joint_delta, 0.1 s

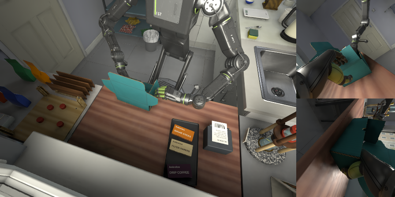R joints 29 44 -66 103 26 -23 -43, 470 -100 29, 76 0 -65, -5 100 -6, 4, tips 15 37 124, 20 56 123, 5 56 123, -13 56 122, -28 57 109. L joints 19 49 -40 84 140 -59 -104, 406 158 87, 10 -68 -73, -11 72 -69, 46, tips 15 -16 125, 21 -77 125, 4 -78 125, -13 -78 121, -27 -80 109. Torso joints 458. Base. Camera 851 352 770, -47 -30 -83, -53 85 -1

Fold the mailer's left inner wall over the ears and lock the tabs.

R482495511491478515501496t502530486i500488495m500493496r501493497l500500500 L525491471540449556554501t500500499i500499500m500500500l500500500
